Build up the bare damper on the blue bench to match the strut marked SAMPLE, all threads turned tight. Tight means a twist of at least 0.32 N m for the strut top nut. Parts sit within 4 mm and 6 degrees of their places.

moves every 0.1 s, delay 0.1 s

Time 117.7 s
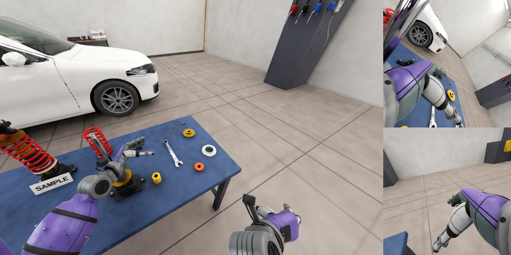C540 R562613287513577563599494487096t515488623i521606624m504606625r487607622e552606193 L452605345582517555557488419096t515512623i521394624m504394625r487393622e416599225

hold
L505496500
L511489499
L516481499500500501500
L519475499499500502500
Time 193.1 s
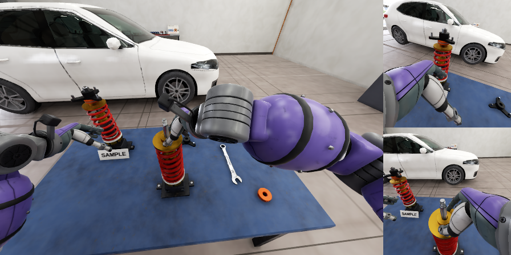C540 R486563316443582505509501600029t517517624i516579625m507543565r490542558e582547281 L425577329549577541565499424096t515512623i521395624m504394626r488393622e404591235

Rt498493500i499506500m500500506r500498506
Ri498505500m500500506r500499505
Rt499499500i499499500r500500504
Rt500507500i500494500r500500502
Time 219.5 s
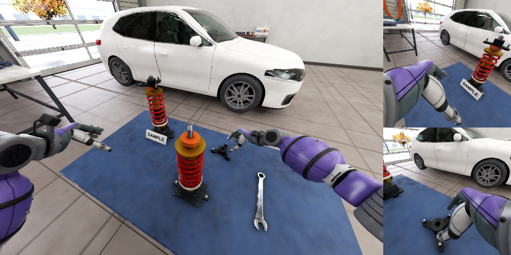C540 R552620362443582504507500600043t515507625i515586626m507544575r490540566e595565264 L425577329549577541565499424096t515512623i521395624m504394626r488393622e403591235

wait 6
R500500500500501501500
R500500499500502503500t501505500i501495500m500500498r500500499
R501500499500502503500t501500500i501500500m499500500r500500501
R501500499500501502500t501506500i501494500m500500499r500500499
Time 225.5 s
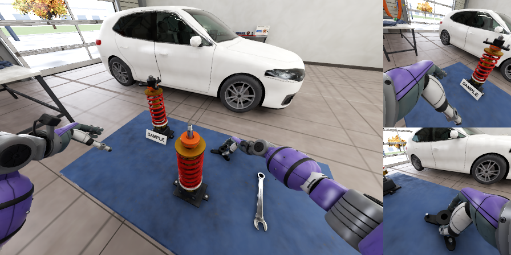C540 R546634363440579507512500599022t515521624i515572626m506544568r490541560e586573266 L425577328549577541565499424096t515512623i521395624m504394626r488393622e403591235

Rt502518496i502481495m500500497r500501497
Rm500500497
R500494500r500501498
R500483500t502519496i503480495m500501498
R499472500t502520495i503479495r500501499
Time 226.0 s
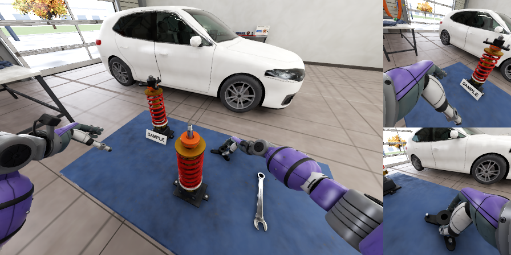C540 R546633362440579507512500599022t515521624i515572625m506544564r490542556e588572265 L425577328549577541565499424096t515512623i521395624m504394626r488393622e403591235

R499466497t502521495i503479494e520481498
R497462493500499500500e522479496
R495456487500498500500e525478492
R492454481500497500500e525479489
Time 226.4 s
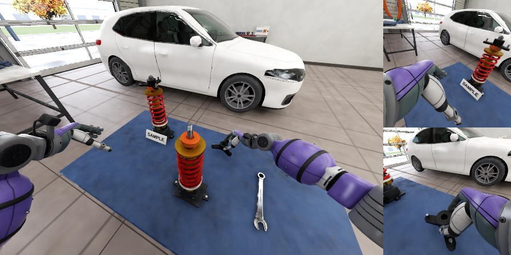C540 R545618360440580507511500599022t514521624i515571625m506545563r490543556e597563263 L425577328549577541565499424096t515512623i521395624m504394626r488393622e403591235

R492455478500497500500e522481488
R491453477500497501500e520481489
R490453478499497501500e517481490
R490452477499497501500e515481491
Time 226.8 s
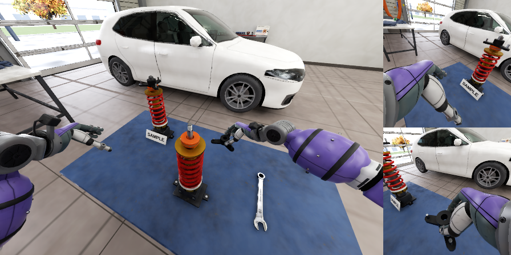C540 R541599351440580505508500600022t514521624i515571625m506545563r490543556e606555258 L425577328549577541565499424096t515512623i521395624m504394626r488393622e403591235

R490452477500497500500e513481492
R491452477500497500500e511481494
R491453478500497500500e509481495
R490452478500497501500e508480496
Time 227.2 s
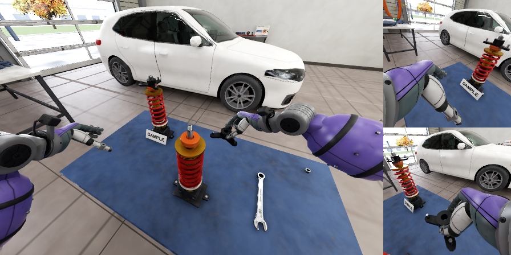C540 R537579341440580503504500600022t514521624i515571625m506545563r490543556e611547255 L425577328549577541565499424096t515512623i521395624m504394626r488393622e403591235

R490452477499496501500
R490454477499496500500
R489453477500497500500
R487455476500497500500
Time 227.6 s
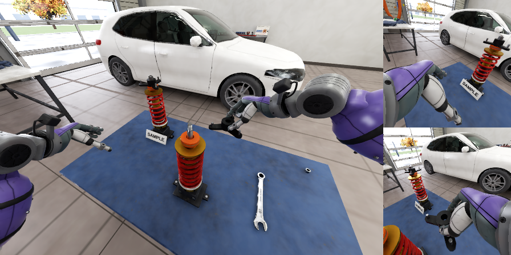C540 R532559331439580500500500600022t514521624i515571625m506545563r490543556e613539254 L425577328549577541565499424096t515512623i521395624m504394626r488393622e403591235

R484458474499497500500
R479462473500497501500e498480505
R475468472500497501500
R476478475500497500500
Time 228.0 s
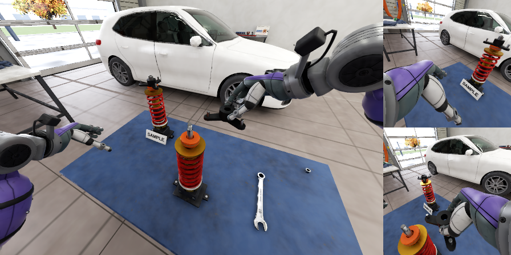C540 R525542320439579498496500600022t514521624i515571625m506545563r490543556e612531256 L425577328549577541565499424096t515512623i521395624m504394626r488393622e403591235

R480488482500497500500
R487495490
R494498496
R499499499
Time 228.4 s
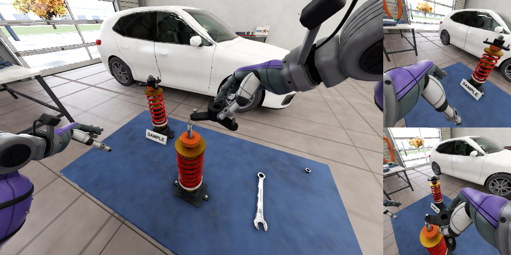C540 R517537313439579496493500600022t514521624i515571625m506545563r490543556e611529259 L425577328549577541565499424096t515512623i521395624m504394626r488393622e403591235

hold
hold
hold
R489499499500501500500
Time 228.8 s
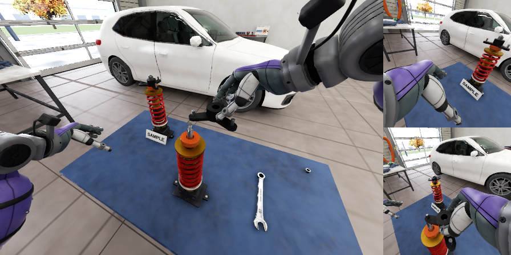C540 R517537313439579496493500600022t514521624i515571625m506545563r490543556e611529259 L425577328549577541565499424096t515512623i521395624m504394626r488393622e403591235

R478498499500502500500
R472498498500502499500
R473499498500503499500
R478502498
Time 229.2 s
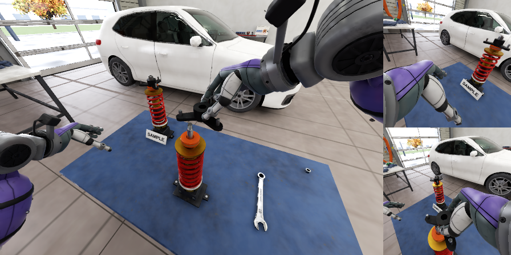C540 R506537313440580498497500600022t514521624i515571625m506545563r490543556e604527267 L425577328549577541565499424096t515512623i521395624m504394626r488393622e403591235

R485505499500501500500e489497510
R492510499e496502504
R497512500e498504501
R499515500
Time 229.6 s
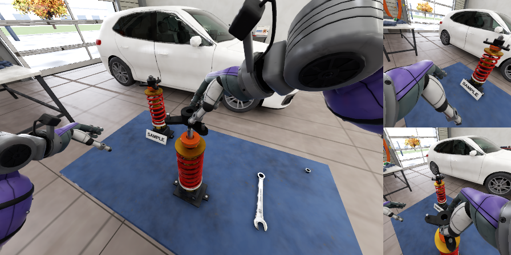C540 R502541312440580498497500600022t514521624i515571625m506545563r490543556e601528270 L425577329549577541565499424096t515512623i521395624m504394626r488393622e403591235

R500514500
R500514499
R501513499
R501513500
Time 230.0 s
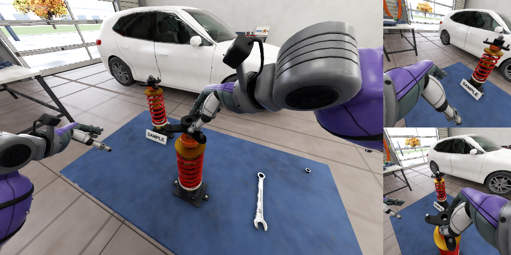C540 R502548312440580498497500600022t514521624i515571625m506545563r490543556e602532269 L425577328549577541565499424096t515512623i521395624m504394626r488393622e403591235

R500512500
R500512500
R500511500
R500507500
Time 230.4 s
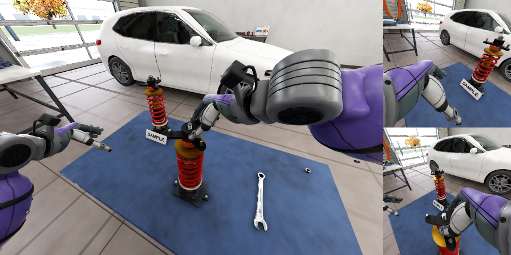C540 R502553312440580498497500600022t514521624i515571625m506545563r490543556e602535268 L425577328549577541565499424096t515512623i521395624m504394626r488393622e403591235

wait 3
R499501501t502515497i502486497
Rt500504499i500496499
Rt500499500i500501500
R500501500t500499500i500502500
R500501500t500499500i500502500
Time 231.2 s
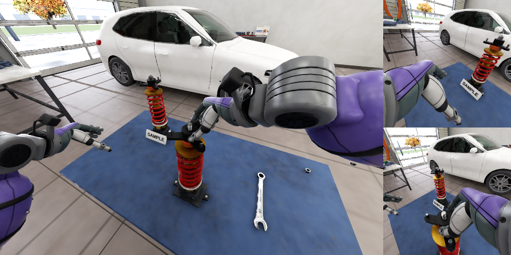C540 R502554312440580498497500600026t515518625i515573625m506545563r490543556e602536268 L425577328549577541565499424096t515512623i521395624m504394626r488393622e403591235

Rt500499500i500502500
Rt500495500i500506500m500499502r500499502
Rt500491500i500508500m500499506r500499505
Rt500494500r500497506
Rt500498500m500500506r500498506
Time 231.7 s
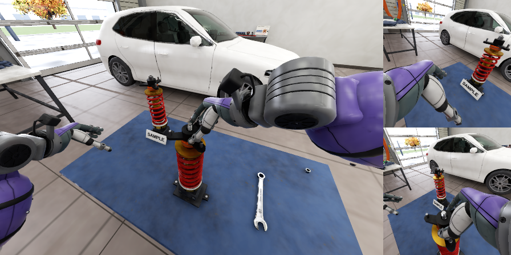C540 R502554312440580498497500600036t514511625i515581625m506544568r490541560e602536268 L425577328549577541565499424096t515512623i521395624m504394626r488393622e403591235

Rm500500506r500499505
hold
Rr500500502
Rm500500501r500500501
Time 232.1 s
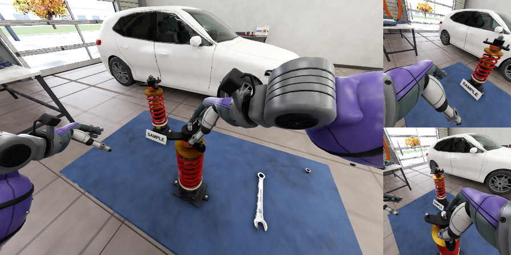C540 R502554312440580499497500600036t515512625i514581625m506544574r490540566e602536268 L425577328549577541565499424096t515512623i521395624m504394626r488393622e403591235

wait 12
R507492500
R515483501
R524477501
R531478501500501499500t500503500i500497500e519486479
